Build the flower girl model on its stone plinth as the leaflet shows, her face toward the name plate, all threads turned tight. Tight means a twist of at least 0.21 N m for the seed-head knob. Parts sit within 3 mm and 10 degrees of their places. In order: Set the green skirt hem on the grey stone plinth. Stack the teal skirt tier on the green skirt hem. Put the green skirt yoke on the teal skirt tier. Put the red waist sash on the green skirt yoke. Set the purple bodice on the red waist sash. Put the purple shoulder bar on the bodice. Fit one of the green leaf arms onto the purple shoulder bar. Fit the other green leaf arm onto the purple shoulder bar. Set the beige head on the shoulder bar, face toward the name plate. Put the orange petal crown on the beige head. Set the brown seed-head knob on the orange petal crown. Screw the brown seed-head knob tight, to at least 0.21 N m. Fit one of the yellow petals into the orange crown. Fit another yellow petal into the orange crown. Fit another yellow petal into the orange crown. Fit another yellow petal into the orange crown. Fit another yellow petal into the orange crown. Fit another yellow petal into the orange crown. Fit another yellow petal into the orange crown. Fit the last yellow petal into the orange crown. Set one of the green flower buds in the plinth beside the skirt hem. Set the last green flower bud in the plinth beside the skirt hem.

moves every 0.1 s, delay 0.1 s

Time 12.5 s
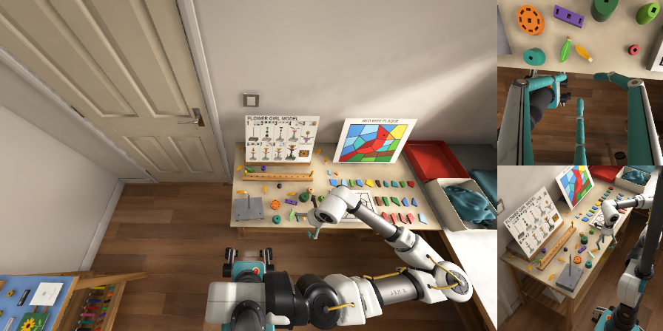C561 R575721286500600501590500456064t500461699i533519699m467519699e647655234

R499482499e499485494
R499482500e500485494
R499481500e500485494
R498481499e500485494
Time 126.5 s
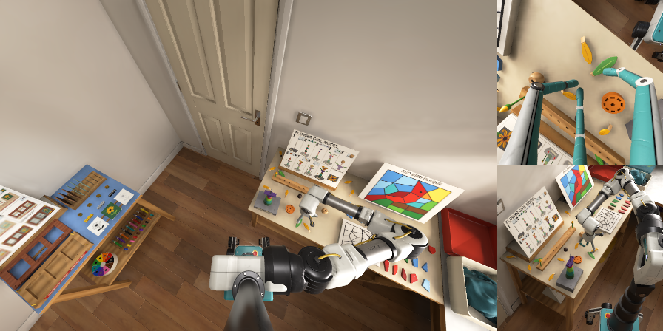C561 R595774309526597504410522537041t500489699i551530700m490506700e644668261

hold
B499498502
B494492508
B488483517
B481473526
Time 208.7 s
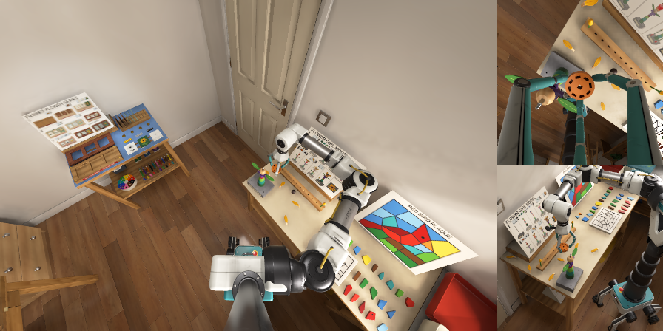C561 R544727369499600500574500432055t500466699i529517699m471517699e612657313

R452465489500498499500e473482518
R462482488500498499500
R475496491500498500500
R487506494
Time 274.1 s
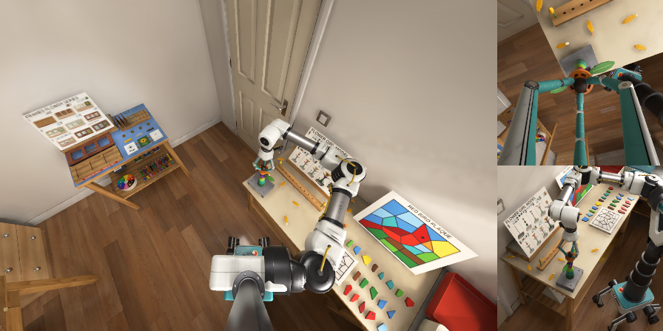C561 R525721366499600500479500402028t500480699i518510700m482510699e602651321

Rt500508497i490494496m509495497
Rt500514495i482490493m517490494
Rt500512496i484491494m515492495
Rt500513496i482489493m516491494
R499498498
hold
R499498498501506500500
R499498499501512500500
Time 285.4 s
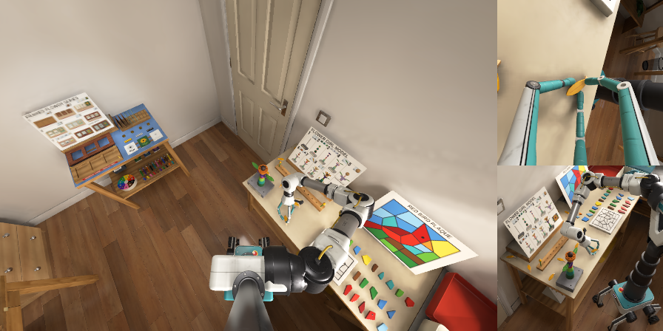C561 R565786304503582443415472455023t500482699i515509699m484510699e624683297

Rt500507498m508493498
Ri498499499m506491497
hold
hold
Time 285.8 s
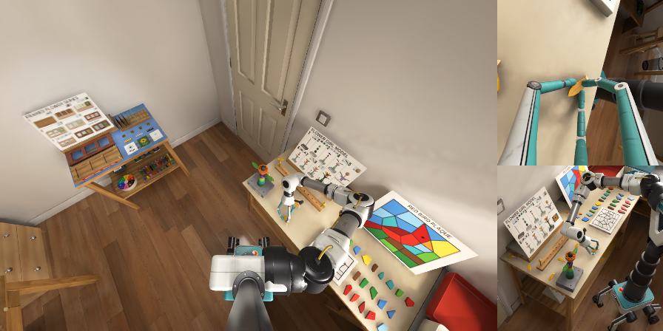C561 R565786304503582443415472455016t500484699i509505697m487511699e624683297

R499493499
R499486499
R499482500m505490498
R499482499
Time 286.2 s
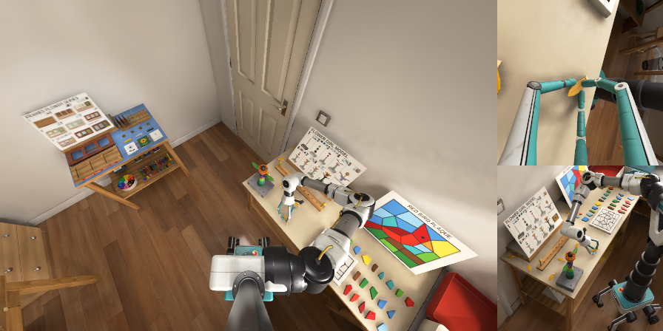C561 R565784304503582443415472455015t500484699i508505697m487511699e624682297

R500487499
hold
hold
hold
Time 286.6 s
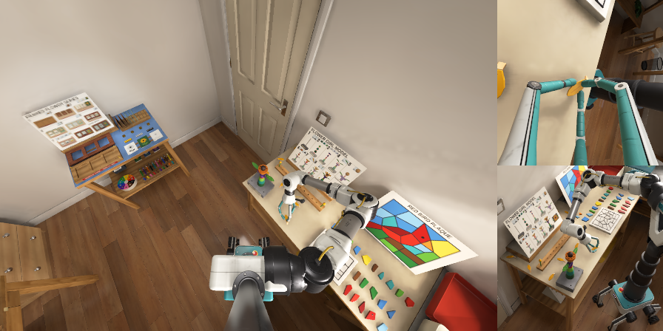C561 R565779304503582443415472455016t500484699i508505697m485510700e625680296

R497489502502501500500
R495476506506501500500
R489457516510501500500e509476497
R483443526513501500500e506471501
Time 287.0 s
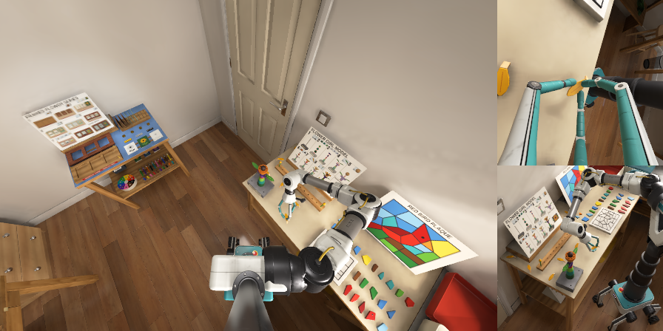C561 R564775305502585447415474455016t500484699i508505697m485510700e626678295

R478435535513501500500e501470507
R476434539513501500500e496472511
R474436542513502500500e492472515
R473437543512502500500
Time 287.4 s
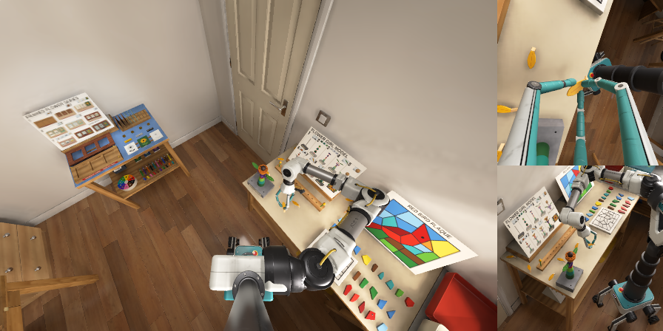C561 R556753319501592462414481452016t500484699i508505697m485510700e627668297

R473439544512502500500
R472440545512501500500
R472442547512501500500
R471444548513501500500
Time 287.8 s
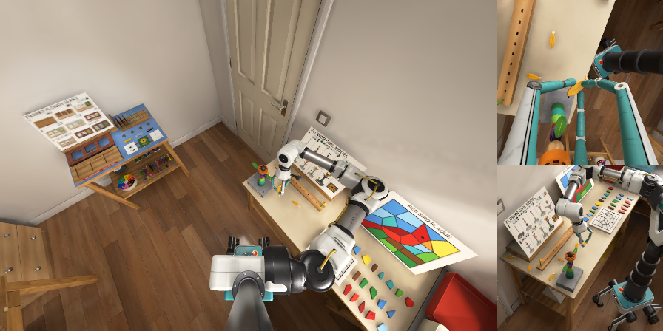C561 R547732337501597476413489452016t500484699i508505697m485510700e621659305

R470446549513502500500
R469448551513502500500
R468452553514502501500e471473520
R467458553515501501500
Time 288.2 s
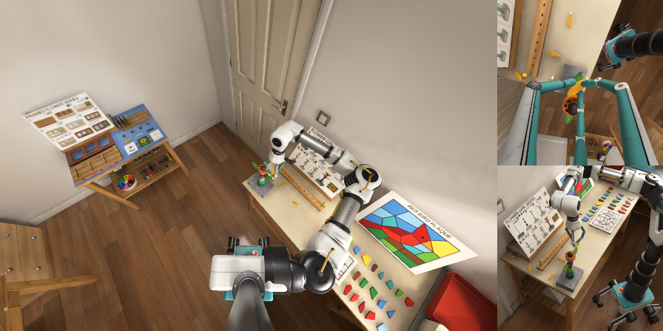C561 R537714356500600491412496452016t500484699i508505697m485510700e612649313

R470472548515501500500
R475488540513501500500
R483506528511501501500
R489518516510501501500
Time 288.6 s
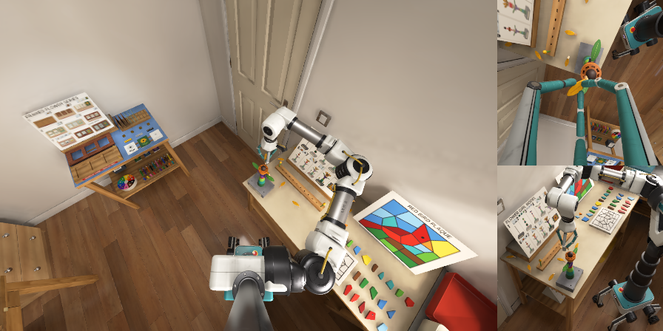C561 R527705374500600507412503453016t500484699i508505697m485510700e602642320

R495522506507501501500
R498518501
R499511499502500500500
hold
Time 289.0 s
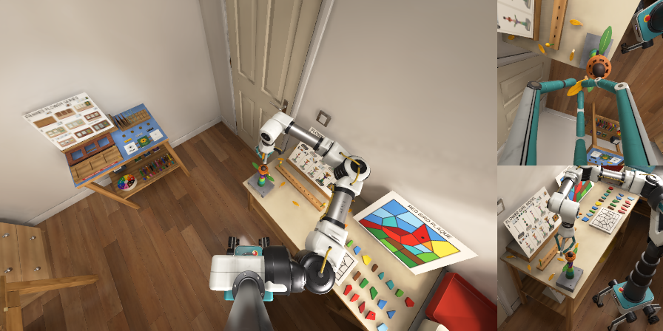C561 R526712377499599515411506455016t500484699i508505697m485510700e602645320

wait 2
R499499499
hold
Rm507490496
hold
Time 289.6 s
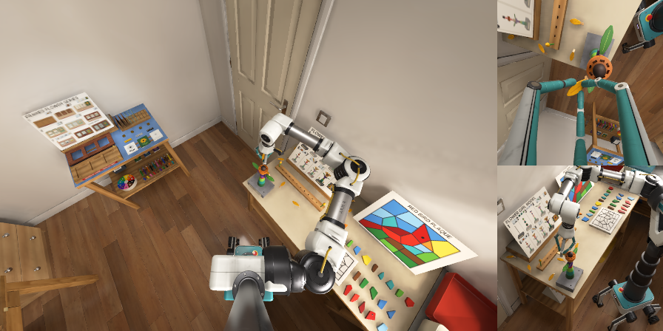C561 R526713377499599515411506455016t500484699i508505697m485510700e602646320

hold
R499500496
R499500494
R499501492
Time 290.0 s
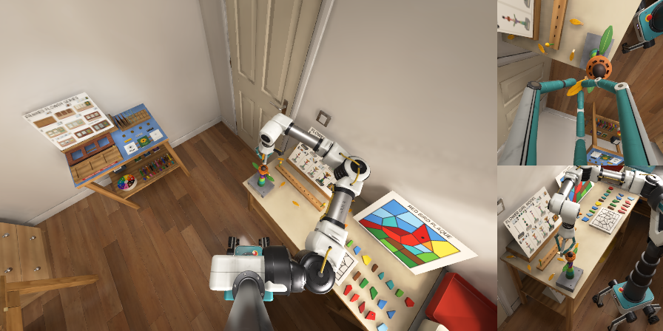C561 R526713377499599515411506455016t500484699i508505697m485510699e602646320

R499502492
R499502494
R498502496
R498501497
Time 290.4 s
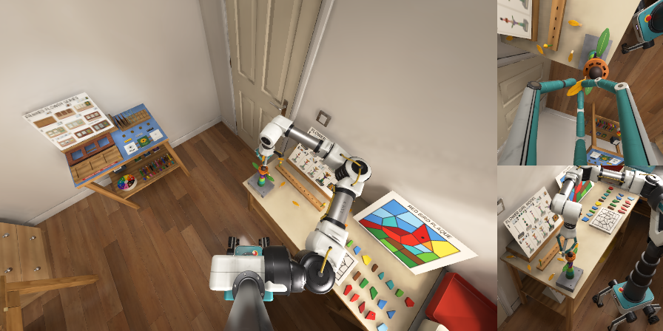C561 R526714375499599516411506455016t500484699i508505697m485510699e603646320

R498502498
R499502499
R499502499
R499502499
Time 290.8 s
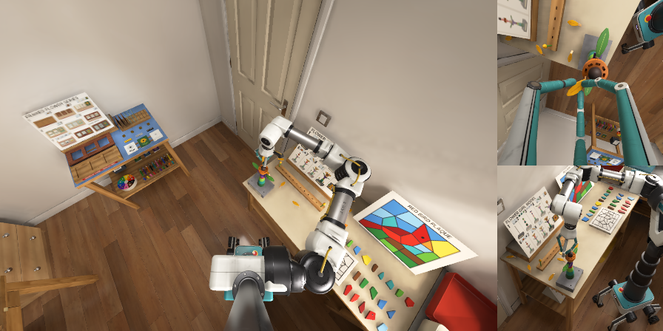C561 R526715375499599515411506455016t500484699i508505697m485510699e603647320

R499503499
hold
hold
hold
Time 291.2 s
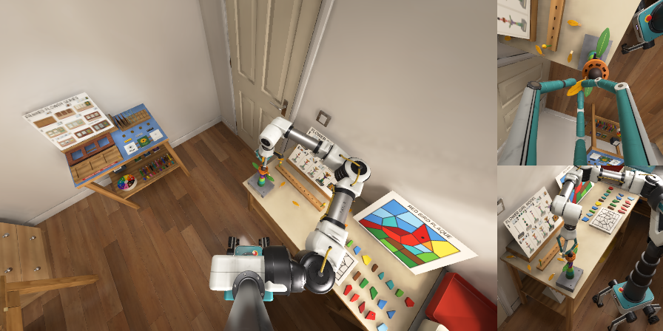C561 R526716375499599515411506455016t500484699i508505696m485510699e603647320

R498500498
R498502498500501501500
hold
hold
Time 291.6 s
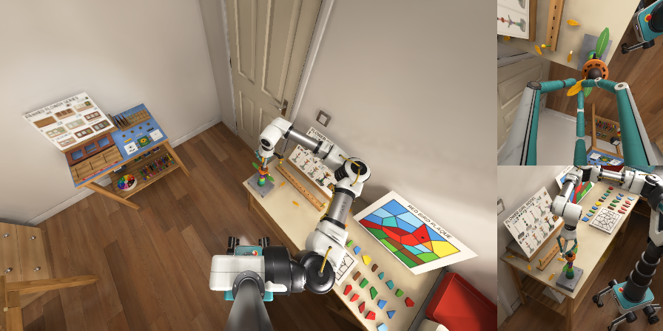C561 R526717375499599515411506455016t500484699i508505696m485510699e603648320

hold
R499501499500499499500
R499503499
hold
R499501499
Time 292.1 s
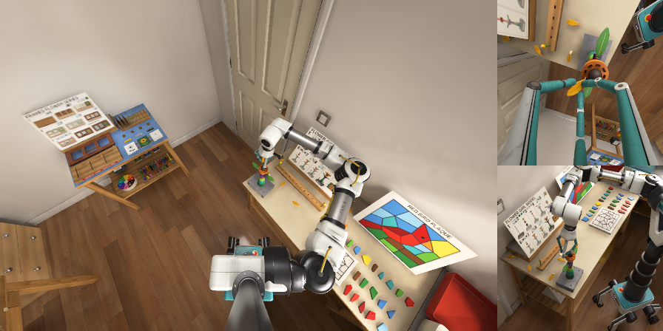C561 R526718375499599515411506455016t500484699i508505696m485510699e603648320

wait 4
R499500499
hold
hold
hold
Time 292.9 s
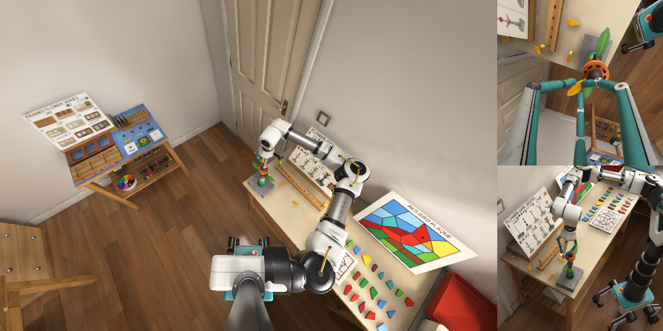C561 R526719375499599515411506455015t500484699i508505696m485510699e603648320

Rt500498499m498501499
hold
Rt500498499m498501499
Rt500496500m496502500
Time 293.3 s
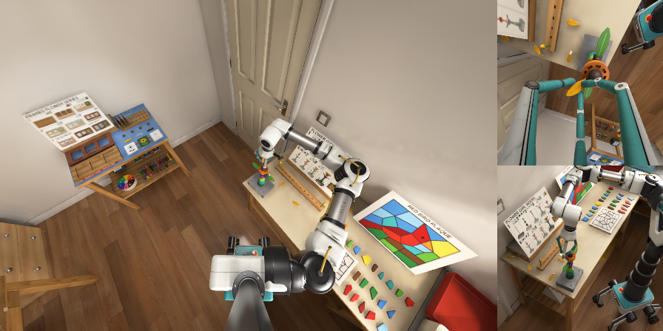C561 R526719375499599515411506455018t500482698i507505696m483511698e603648320

Rt500495501m495503501
Rm497502501
Rt500499501
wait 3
R499483498
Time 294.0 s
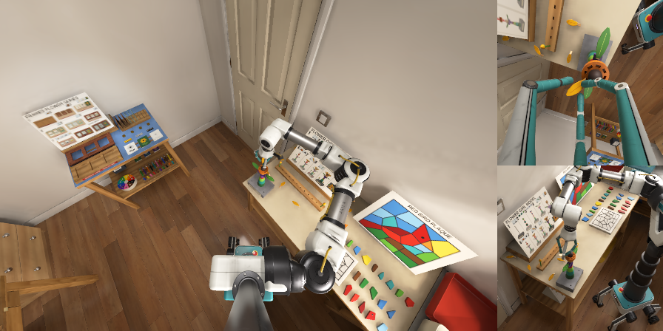C561 R526719375499599515411506455025t500477700i507505696m479513699e603648320

R499468498
R498463499m500499500
R499472498500500500500t500499500
R499484499
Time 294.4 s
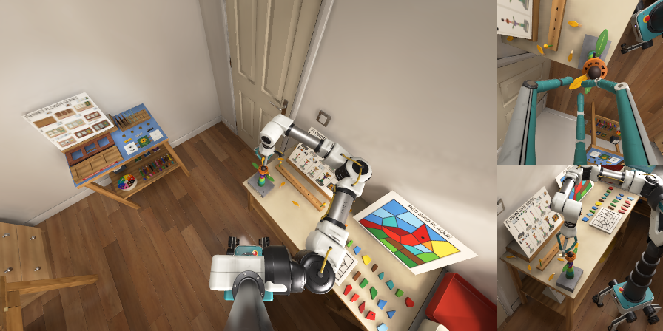C561 R526711374499599515411506455025t500477700i508505696m479513699e603645319

R499492499t500499500
Rt500499500
hold
hold
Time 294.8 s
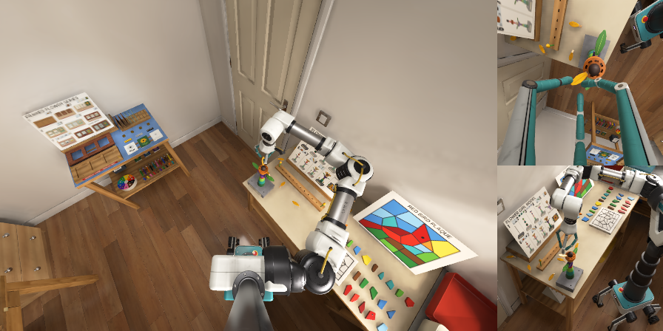C561 R526707374499599515411506455025t500476700i508505696m479513699e603643319

hold
B504505495
B510513486
B517522476
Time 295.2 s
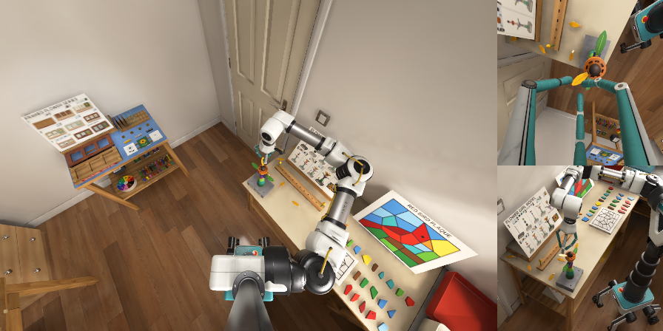C561 R525707375498599515411506455026t500476700i508505696m479513699e601643320

B524531468
B531538461
B535543454
B539546449
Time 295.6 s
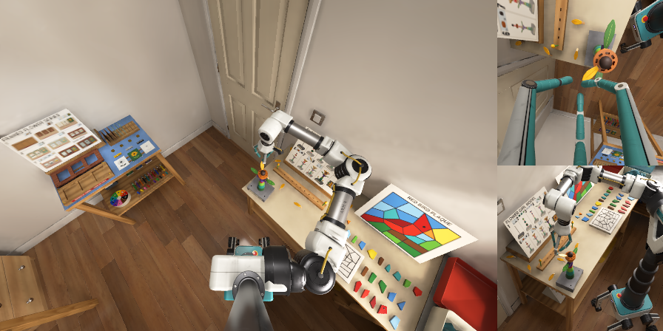C561 R523707375499599515411506455026t500476700i508505696m479513699e600643320

B541548447
B542548446
B540547447
B538545451
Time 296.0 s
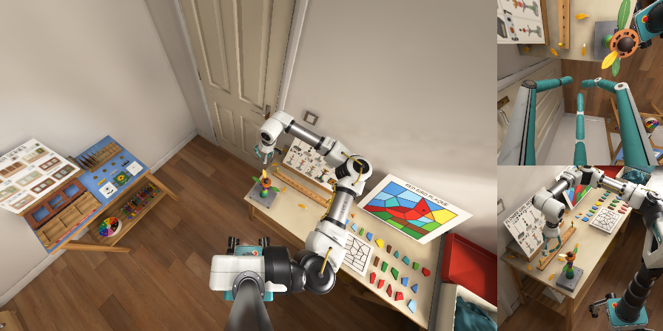C561 R525707375499599515411506455026t500476700i508505696m479513699e603643320

B534541456
B529535462
B523528469
B517520478
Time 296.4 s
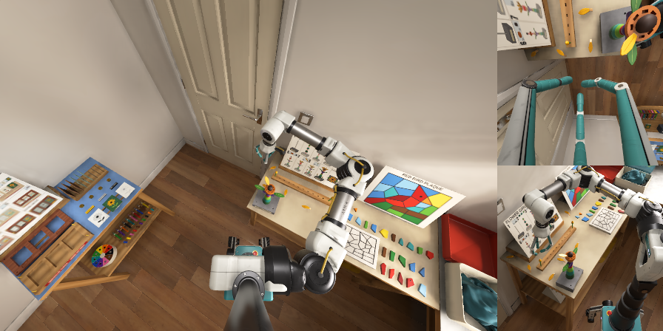C561 R527707374499599515411506455026t500476700i508505696m479513699e606643318

B509512488
hold
hold
hold
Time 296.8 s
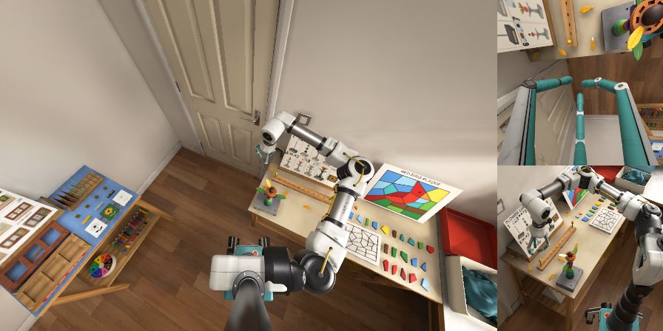C561 R527707374499599515411506455026t500476700i508505696m479513699e606643319

hold
hold
R496499499
hold
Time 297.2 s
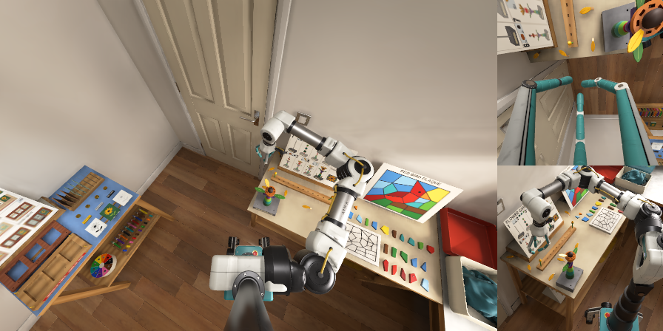C561 R526707374498599515411506455026t500476700i508505696m479513699e603643319

hold
hold
hold
R504502497496501501500
R511509495492503502500
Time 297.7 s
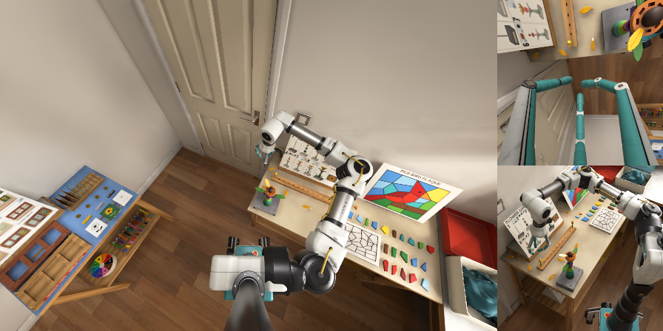C561 R526707374499599515411506455026t500476700i508505696m479513699e603643319

R524524492488505504500
R534539487485506504500
R541549485484507504500
R542553484484506504500
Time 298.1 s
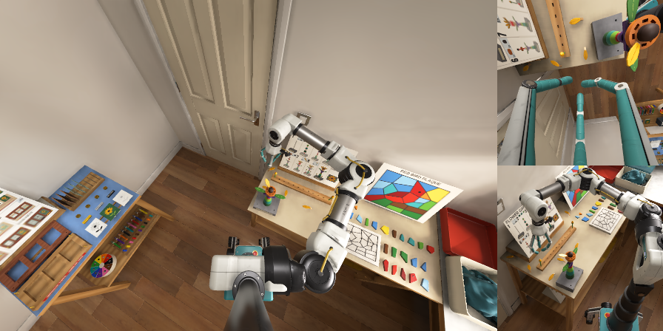C561 R535717371495600500409495460026t500476700i508505696m479513699e608649317

R541554484485506504500
R540554484486506503500
R539555484486506502500
R539556485486505502500
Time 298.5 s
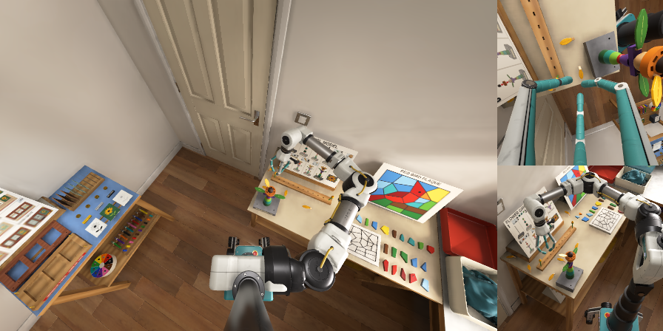C561 R549736364489598482406484469026t500476700i508505696m479513699e615660311

R538556485486505502500
R539556485486505502500
R538557485485505502500
R536556485484505501500
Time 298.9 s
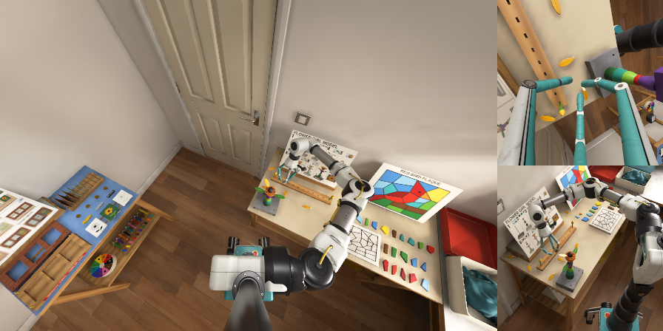C561 R563756358485593465405476479026t500476700i508505696m479513699e617670307

R531550487485505501500
R524542490487505500500
R515528494491504500500
R507515497494502500500
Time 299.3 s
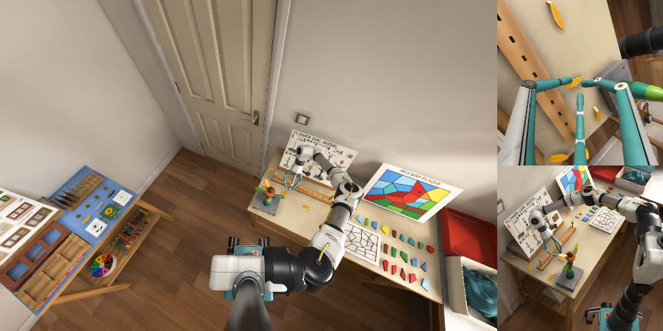C561 R573774353481584450405472490026t500476700i508505696m479513699e613681308

R501505498
hold
hold
R499499499
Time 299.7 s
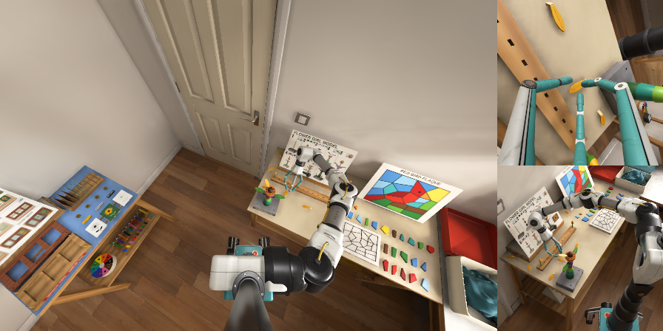C561 R574776352480582447405471492026t500476700i508505696m479513699e610684310

hold
Ri514508503
hold
hold
hold
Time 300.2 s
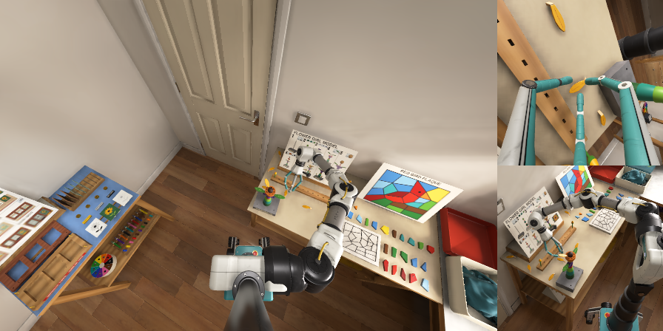C561 R574776352480582447405471492034t500476700i518511699m479513699e610684310

hold
hold
R495502497
R491507495
R487513492500500499500
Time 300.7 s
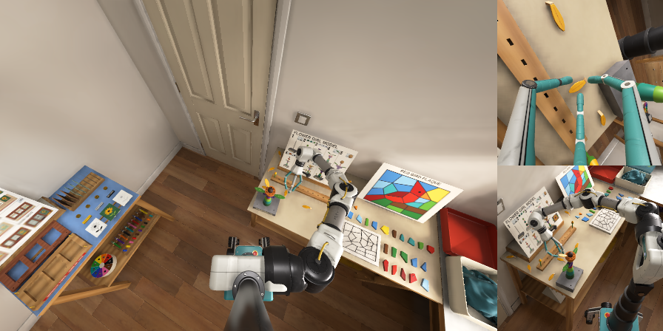C561 R574777352480582447405471492036t500476700i521513699m479513699e610684310

R486517492
R488517493
R492515495
R496511497
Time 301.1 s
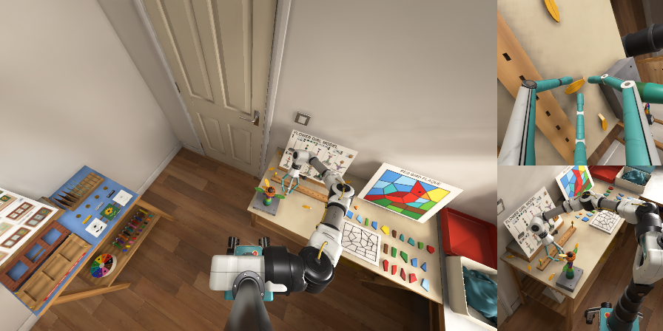C561 R570783350481582447404472492036t500476700i521513699m479513699e608687310

R498507498
R499503499
hold
Rt500499500
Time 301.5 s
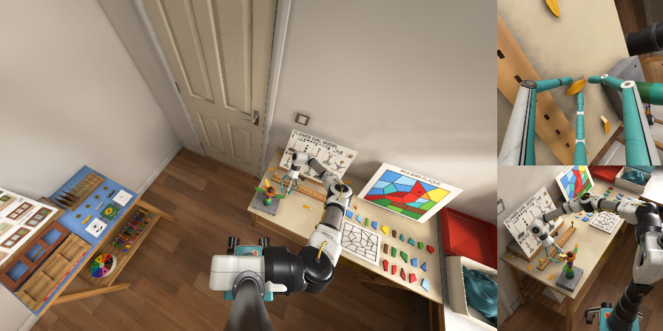C561 R569786350481582447404472492036t500476699i521513699m479513699e607689310

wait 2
Rt500504500i496498500m503498500
hold
Rt500504500i496498500m503498500
Rt500504500i496497500m503498500
Rt500504500m503498500
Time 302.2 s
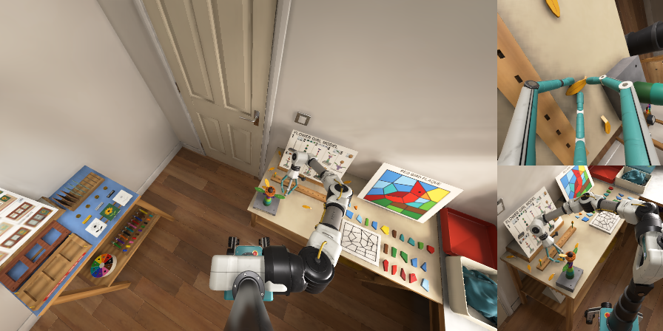C561 R569786349481582447404472492028t500480699i517511699m482511699e607689310

Ri497498500m503498500
Rt500502499i498499499m503498499
Rt500506498i493496497m508495497
hold
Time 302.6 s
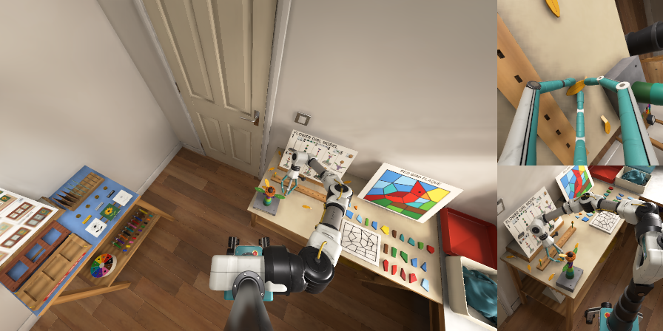C561 R569786349481582447404472492022t500483699i514508699m484510699e607689310

Ri495497499m507494498
Rt500506499m506492498
Rm505492498
hold
